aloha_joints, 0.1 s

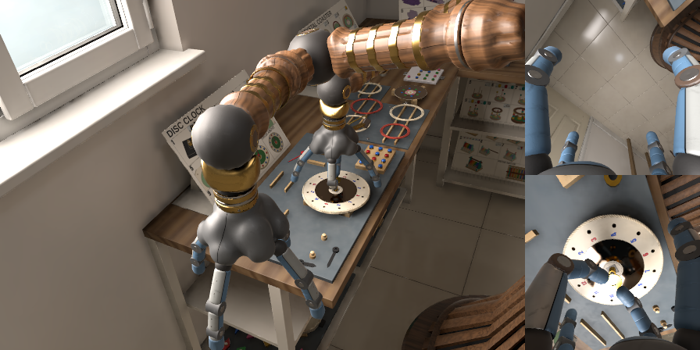R joints 35 55 -101 108 53 -92 -28, 535 -18 73, 1 0 -100, -26 97 0, 23, tips 0 -21 162, 116 0 177, 0 22 163, -116 0 177. L joints -18 74 88 124 -77 -101 -14, 446 550 291, 0 0 -100, 0 -100 0, 195, tips 0 110 179, 110 0 179, 0 -110 179, -110 0 179. Torso joints 435. Camera 141 940 867, 45 -67 -59, -87 -48 -11
[-0.321, 1.286, 1.538, 2.165, -1.347, -1.755, -0.247, 1.00, 0.000, 0.110, 0.179, 0.110, 0.000, 0.179, 0.000, -0.110, 0.179, -0.110, 0.000, 0.179, 0.607, 0.952, -1.761, 1.893, 0.917, -1.603, -0.496, 0.12, 0.000, -0.021, 0.162, 0.116, 0.000, 0.177, 0.000, 0.022, 0.163, -0.116, 0.000, 0.177, 0.435]

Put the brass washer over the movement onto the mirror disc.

[-0.321, 1.286, 1.537, 2.165, -1.348, -1.755, -0.247, 1.00, 0.000, 0.110, 0.179, 0.110, 0.000, 0.179, 0.000, -0.110, 0.179, -0.110, 0.000, 0.179, 0.612, 0.946, -1.770, 1.885, 0.909, -1.592, -0.503, 0.04, 0.000, -0.017, 0.160, 0.116, 0.000, 0.177, 0.000, 0.016, 0.159, -0.115, 0.000, 0.177, 0.435]
